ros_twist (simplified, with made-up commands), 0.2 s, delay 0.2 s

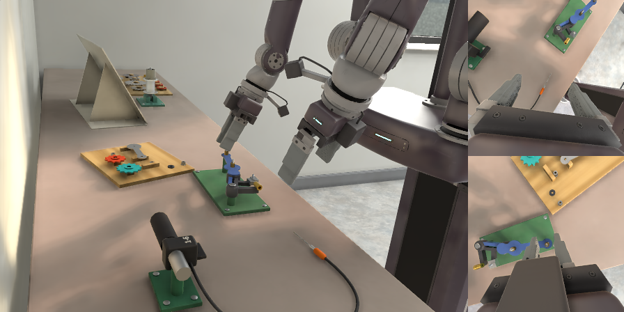R 360 -227 86, 42 -5 -90, -15 -99 -1, 32. L 350 132 171, 8 -42 -90, -90 -43 13, 94. Base. Camera 718 709 419, -36 -87 -34, -93 35 7

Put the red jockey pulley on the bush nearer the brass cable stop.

right_twist: {linear: {x: 0.193, y: -0.069, z: 0.054}, angular: {x: 0.00, y: 0.04, z: -0.11}}
right_gripper: {position: 0.058}
left_twist: {linear: {x: 0.000, y: 0.000, z: 0.000}, angular: {x: 0.00, y: 0.00, z: 0.00}}
left_gripper: {position: 0.094}
cmd_vel: {linear: {x: 0.000, y: 0.000}, angular: {z: 0.00}}
